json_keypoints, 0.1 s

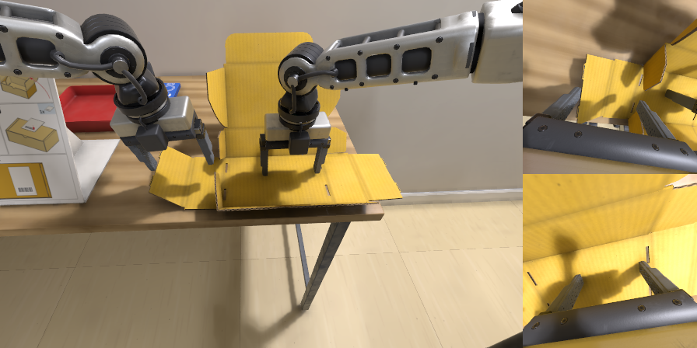R 480 -81 15, 0 0 -100, 2 -100 0, 99. L 456 133 68, 14 -11 -98, -1 -99 11, 100. Base. Head -2 47. Camera 117 -4 385, 68 -3 -73, -4 -100 0
{"right": {"points": [479.0, -80.5, 134.8, 478.2, -21.1, 14.6, 480.8, -140.4, 14.9]}, "left": {"points": [439.2, 146.2, 186.1, 455.7, 73.5, 74.6, 456.4, 192.7, 61.5]}, "base": [0.0, 0.0, 0.000], "head": [-0.040, 0.820]}

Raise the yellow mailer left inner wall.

{"right": {"points": [478.9, -79.5, 118.7, 477.3, -23.5, -3.2, 480.1, -143.6, 0.8]}, "left": {"points": [440.5, 176.2, 161.0, 456.1, 96.9, 54.1, 457.8, 214.8, 33.8]}, "base": [0.1, 0.1, 0.000]}
